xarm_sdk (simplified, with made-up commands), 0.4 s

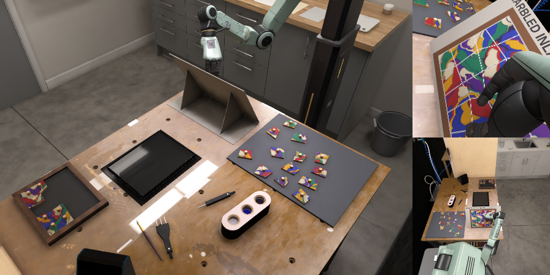R 223 535 158, 1 1 -100, -74 67 0, 17, tips 19 31 149, 20 82 150, 8 52 89, -13 48 80. Base. Camera -611 1584 1027, 46 -55 -69, -76 -64 0
arm.set_servo_cartesian([223.4, 534.5, 158.4, -179.8, 0.7, -132.0])
arm.set_gripper_position(125)
arm.move_thumb(19.3, 30.9, 148.7)
arm.move_index(20.4, 81.7, 150.3)
arm.move_middle(7.7, 52.3, 89.5)
arm.move_ring(-13.2, 48.4, 79.7)
base.move(0.0, 0.0, 0.0)

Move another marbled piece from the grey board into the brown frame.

arm.set_servo_cartesian([100.0, 536.2, 158.4, -180.0, 0.2, -124.2])
arm.set_gripper_position(123)
arm.move_thumb(19.4, 30.8, 148.7)
arm.move_index(20.3, 81.8, 150.3)
arm.move_middle(7.6, 52.3, 89.5)
arm.move_ring(-13.1, 48.4, 79.4)
